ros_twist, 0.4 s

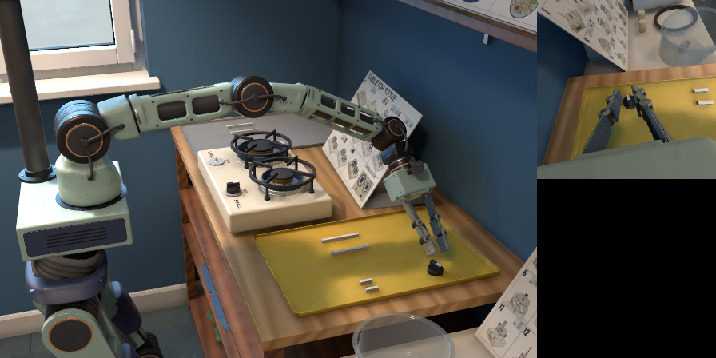R 757 -217 908, 14 -70 -70, -98 -19 0, 25. Base. Camera 52 -1258 1667, 26 86 -44, 96 -29 -1

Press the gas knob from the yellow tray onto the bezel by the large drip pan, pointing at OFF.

twist: {linear: {x: 0.002, y: 0.001, z: -0.034}, angular: {x: 0.00, y: 0.00, z: 0.00}}
gripper: {position: 0.025}
cmd_vel: {linear: {x: 0.000, y: 0.000}, angular: {z: 0.000}}
